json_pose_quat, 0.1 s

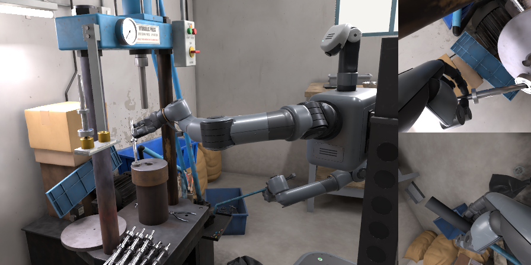R 431 -154 513, 79 -61 0, -12 -16 -98, 18, tips 17 30 124, 25 63 124, 6 64 125, -14 64 121. L 708 433 861, 34 90 -29, -86 42 29, 0, tips 17 -34 108, 24 -53 110, 6 -45 63, -14 -43 56. Base. Camera -315 1150 1168, 66 -71 -24, -74 -67 -4
{"right": {"position": [0.431, -0.154, 0.513], "rotation": [0.245, -0.374, 0.599, -0.665], "gripper": 0.018, "thumb": [0.017, 0.030, 0.124], "index": [0.025, 0.063, 0.124], "middle": [0.006, 0.064, 0.125], "ring": [-0.014, 0.064, 0.121]}, "left": {"position": [0.708, 0.433, 0.861], "rotation": [0.431, -0.349, 0.723, 0.411], "gripper": 0.000, "thumb": [0.017, -0.034, 0.108], "index": [0.024, -0.053, 0.110], "middle": [0.006, -0.045, 0.063], "ring": [-0.014, -0.043, 0.056]}, "base": [0.000, 0.000, 0.000]}

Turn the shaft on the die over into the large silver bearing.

{"right": {"thumb": [0.017, 0.030, 0.123], "index": [0.025, 0.064, 0.125], "middle": [0.006, 0.064, 0.124]}, "left": {"position": [0.702, 0.436, 0.864], "rotation": [0.449, -0.374, 0.717, 0.381], "thumb": [0.020, -0.044, 0.104], "index": [0.023, -0.043, 0.103], "ring": [-0.013, -0.042, 0.057]}}
